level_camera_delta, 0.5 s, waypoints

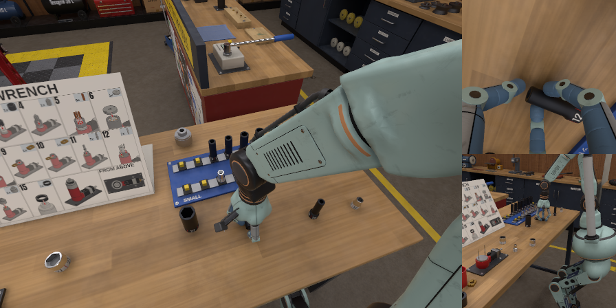R 46 556 244, 0 100 0, -19 0 98, 26, tips 0 -27 147, 15 6 145, -18 7 146. Base. Camera 565, 0 75 66, 100 0 0

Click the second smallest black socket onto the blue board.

R500492502500500501485t500500500i490499495m511499496 B500500500
